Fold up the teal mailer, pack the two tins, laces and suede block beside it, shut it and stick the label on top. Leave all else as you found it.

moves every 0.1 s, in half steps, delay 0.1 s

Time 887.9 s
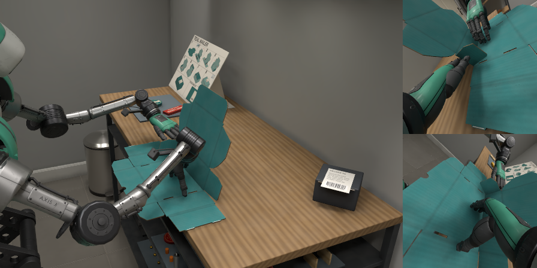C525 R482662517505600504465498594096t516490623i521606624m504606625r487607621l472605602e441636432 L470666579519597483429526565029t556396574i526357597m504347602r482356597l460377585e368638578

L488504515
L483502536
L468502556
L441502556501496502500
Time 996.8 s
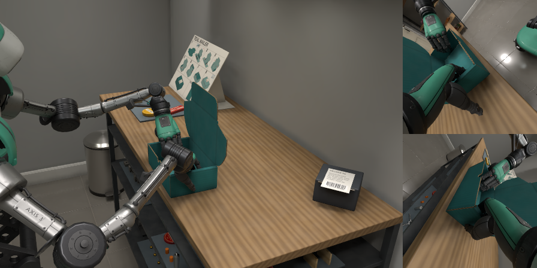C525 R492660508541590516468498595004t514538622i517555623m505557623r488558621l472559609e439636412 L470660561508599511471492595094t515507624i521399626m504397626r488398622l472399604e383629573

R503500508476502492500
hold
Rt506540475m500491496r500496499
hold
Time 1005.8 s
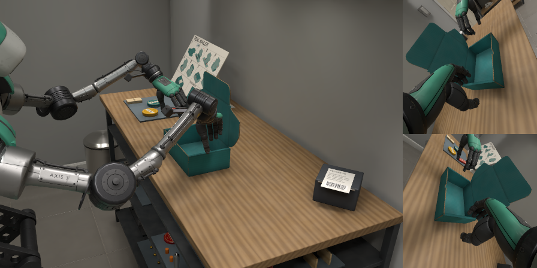C525 R504634528514599509509489599052t515513624i521580625m504580625r487581622l472583609e450617440 L473634595518598505420512559058t515486624i521408626m504420625r487419622l473402606e376622584

R495480467496544512500 L471480517495454511500i500504500l500501500
R498492487499520506500 Li500504500
L498500501i500505500l500501500
Li500505500
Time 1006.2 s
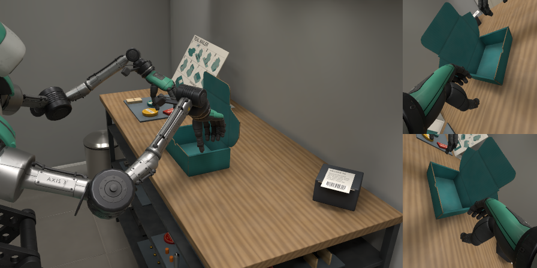C525 R502630523509599505535493593052t515513624i521580625m504580625r487581622l472583609e450618434 L468631598511599506407508535055t515487625i521413626m504420625r487419622l473405607e370624587

Li500505500l499500500
Li500504500l499500500
R497498499 Ll500501500
R496498498 L496498498l500501501
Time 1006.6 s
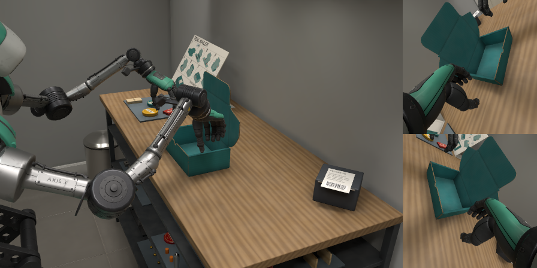C525 R503630523509599504535493593052t515513624i521580625m504580625r487581622l472583609e450618434 L468631598511599506407508535053t515487625i521419626m504420625r487419622l473409609e370624587

R496498498 Ll500501500
Ll499501500
Ll500503500
Ll499502500
R499498496498502501500 L497500502500496500500t500503500i500498500m500498500r500497500l500501500
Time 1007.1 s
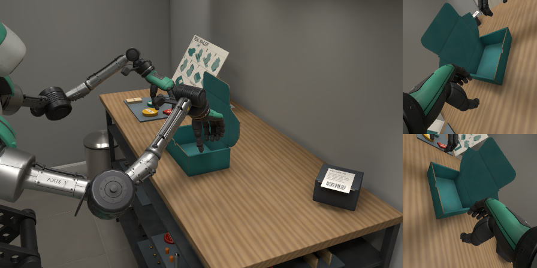C525 R502630523509599504535493593052t515513624i521580625m504580625r487581622l472583609e450618433 L468630597511599506407508535052t515486625i521419626m504420625r487419622l472413609e370624587

R505482458499520503500 L477504513498478501500t500508500i500492500m500492500r500492500l500495499
R511466413501540504500 L455508526498456504500t500514500i500487500m500487500r500486500l500491498
R515456386501552504500 L441510530496442505500t500517500i500484500m500483500r500484500l500488496
R514454382501554504500 L438510530495438503500t500517499i500484499m500483500r500486499l500488494
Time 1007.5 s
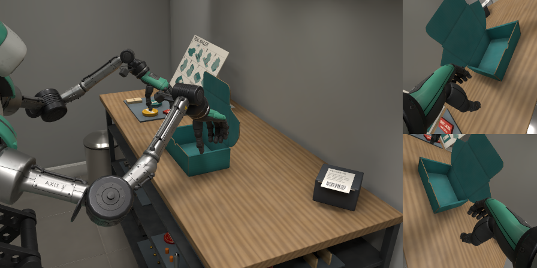C525 R504626511508600503551494586053t515513624i521580625m504580625r487581622l472583609e450618427 L462632601508599506401507515072t515496625i521409626m504410626r487409622l472406608e365626588

R516456383500554507500 L440514533495436503500r500489499l500492496
R516456383500554507500 L440514536496436505500
R516456383500556507500 L440514533496436505500
R517454382500556507500 L440512533495438503500
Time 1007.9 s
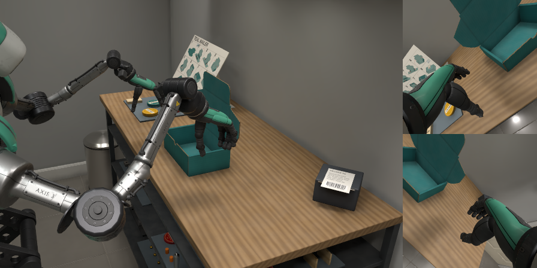C525 R507617487504600501580496560053t515513624i521580625m504580625r487581622l472583609e450617413 L449635608503600505405505470096t515510624i521396625m504396626r487395621l472397603e352630590

R517454382500554507500e494470451 L440514533495438503500
R516456388499552506500 L442512532496442505500
R509470424498534504500 L461508521498462504500
R503490469499514503500 L484504508
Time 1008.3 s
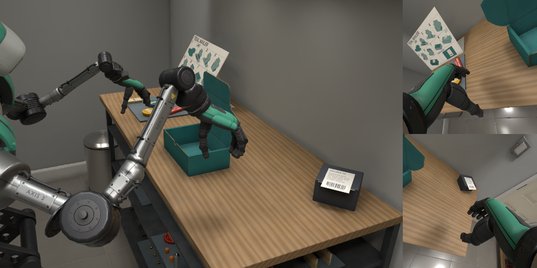C525 R510608464501600501597499526053t515513624i521580625m504580625r487581622l472583609e448612403 L437637615500600503426502433096t515510624i521396625m504395626r487395621l472397603e344631591

hold
hold
L500500500500500500500
hold
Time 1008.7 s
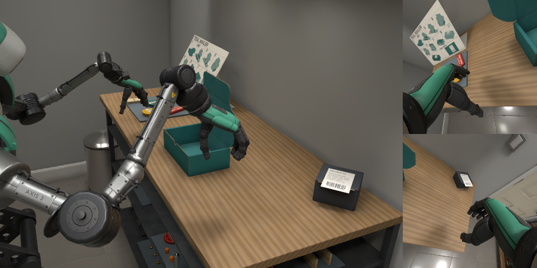C525 R511608463500600501597500523053t515513624i521580625m504580625r487581622l472583609e448611402 L436638615499600502427501431096t515510624i521396625m504395626r487395621l472397603e344631591

B502502500
B507509500
B515519501
B522530501
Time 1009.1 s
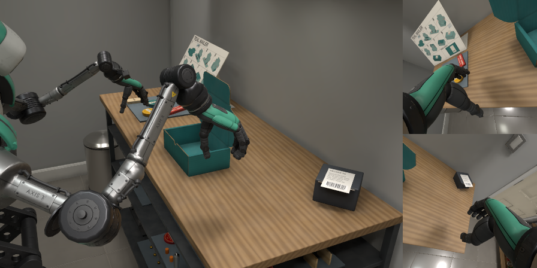C525 R511608464500600501597500524053t515513624i521580625m504580625r487581622l472583609e448611404 L437637617499600503427502431096t515511624i521396625m504395626r487395621l472397603e344631593

L501506509498500501500 B529538502
B533544502
B535545502
B534544502
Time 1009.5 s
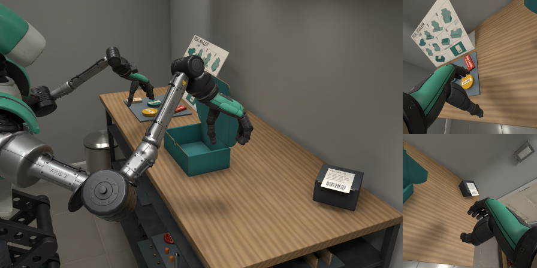C525 R516608486500600500597500524053t515513624i521580625m504580625r487581622l472583609e453611422 L441638638499600502428501431096t515510624i521396625m504395626r487395621l472397603e348631610

B531540502
B526534501
B519525501
B511515501
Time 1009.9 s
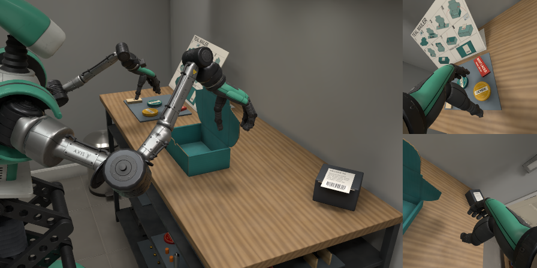C525 R521608508500600500597500525053t515513624i521580625m504580625r487581622l472583609e459611446 L445638660499600502428500430096t515510624i521396625m504395626r487395621l472397603e353631634

R497498492
hold
hold
hold
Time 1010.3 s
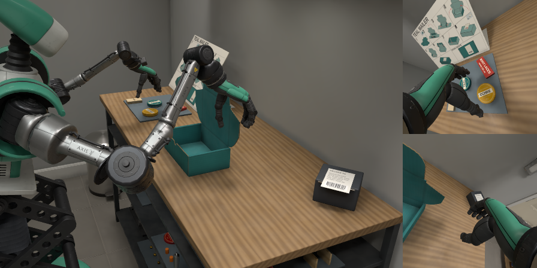C525 R521608509500600500597500525053t515513624i521580625m504580625r487581622l472583609e459611448 L445637660499600502428501430096t515510624i521396625m504395626r487395621l472397603e353631636

hold
hold
hold
hold
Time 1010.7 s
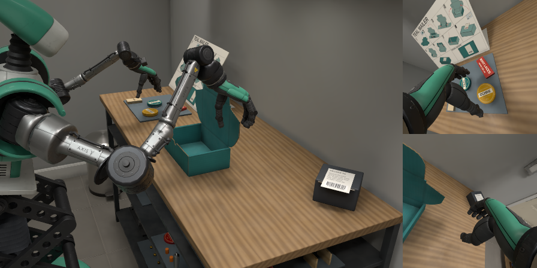C525 R521608509500600500597500525053t515513624i521580625m504580625r487581622l472583609e459611448 L445638661499600502428501430096t515510624i521396625m504395626r487395621l472397603e353631636

hold
hold
L501532494497500499500
L502558489496500498500
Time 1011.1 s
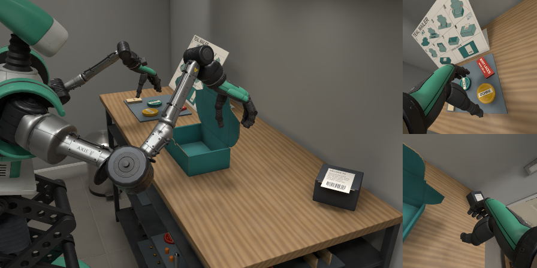C525 R521608509500600500597500525053t515513624i521580625m504580625r487581622l472583609e459611448 L445638661499600502428501430096t515510624i521396625m504395626r487395621l472397603e353631636

L502550489
L502518496499500498500
L500500500
hold
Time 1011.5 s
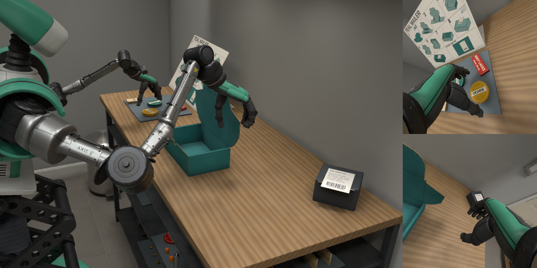C525 R521608509500600500597500525053t515513624i521580625m504580625r487581622l472583609e459611448 L446646659500600500428500430096t515510624i521396625m504395626r487395621l472397603e351634634

hold
hold
L500530500t500493501i500507501m500504500r500506500l500504502
L498558501
L498570501t500494500i500506500m500504499r500506500
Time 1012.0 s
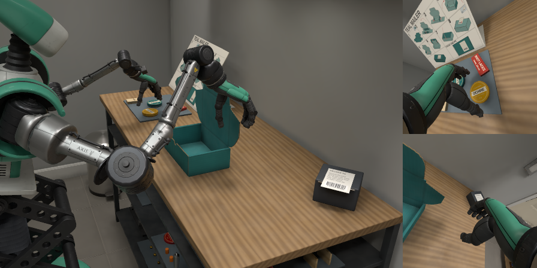C525 R521608509500600500597500525053t515513624i521580625m504580625r487581622l472583609e459611448 L446648659500600500428500430096t515509624i521397625m504396626r487396621l472398603e350634633

L499556503t500496500i500504500m500504500r500506500
L498534501t500496500i500504500m500505500r500506500
Lt500495500i500505500m500505500r500506500l500497498
L499500498t500495500m500505500r500506500l500496498
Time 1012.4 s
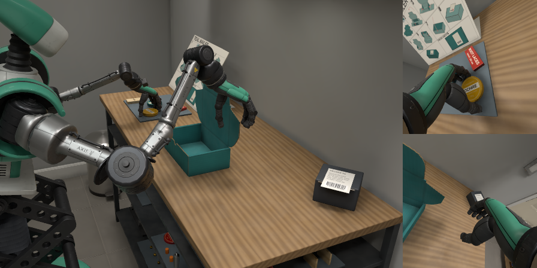C525 R521608509500600500597500525053t515513624i521580625m504580625r487581622l472583609e459611448 L445660659500600500428500430083t515501624i521405626m504402625r487405621l472401605e347638631

Lt500495500i500504500m500505500r500506500l500495498
L500500500t500495500i500504500m500505500r500506500
Lt500495500i500505500m500505500r500506500
Lt500499500i500504500m500505500r500506500
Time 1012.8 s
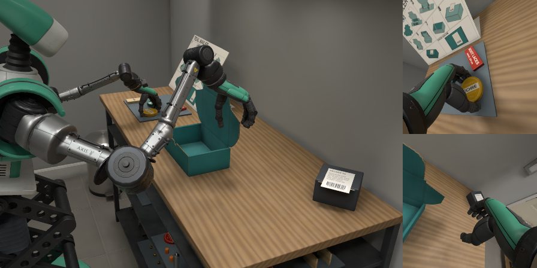C525 R521608509500600500597500525053t515513624i521580625m504580625r487581622l472583609e459611448 L445660659500600500428500430072t515496624i521410626m504407625r487412621l472397603e347638631

Lt500501500i500499500m500505500r500505500
Lm500505500r500505500
Lm500505500r500505500
Lt500498500i500501500m501500500r500498500l500501500
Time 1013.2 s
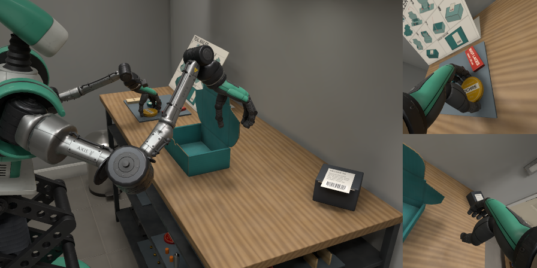C525 R521608509500600500597500525053t515513624i521580625m504580625r487581622l472583609e459611448 L445660659500600500428500430070t515496624i521410625m504412625r487419621l472397603e347638631

Lt500492500i500504500m501500500r500496500
Lt500486500i500506500m500501500l500501501
Lt500486500i500506500m500503500l500502501
Lt500486500i500508500m500506500
